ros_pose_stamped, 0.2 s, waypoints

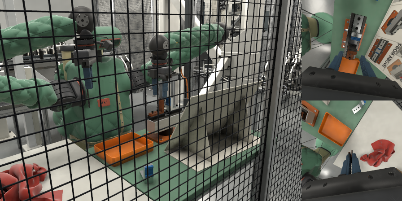R 510 -300 1128, 0 1 -100, 73 -69 -1, 4. L 487 47 1030, 0 0 -100, 100 -1 0, 50. Camera 1281 -689 1310, -73 63 -28, 66 75 -2
right_pose: {position: {x: 0.5101, y: -0.3001, z: 1.1276}, orientation: {x: -0.918, y: -0.397, z: -0.004, w: 0.006}}
right_gripper: {position: 0.0045}
left_pose: {position: {x: 0.4871, y: 0.0470, z: 1.0298}, orientation: {x: -0.710, y: -0.704, z: -0.002, w: 0.002}}
left_gripper: {position: 0.0505}

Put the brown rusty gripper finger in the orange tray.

right_pose: {position: {x: 0.5117, y: -0.3155, z: 1.1290}, orientation: {x: -0.918, y: -0.397, z: -0.001, w: 0.002}}
right_gripper: {position: 0.0002}
left_pose: {position: {x: 0.4874, y: 0.0479, z: 1.0294}, orientation: {x: -0.710, y: -0.704, z: -0.001, w: 0.002}}
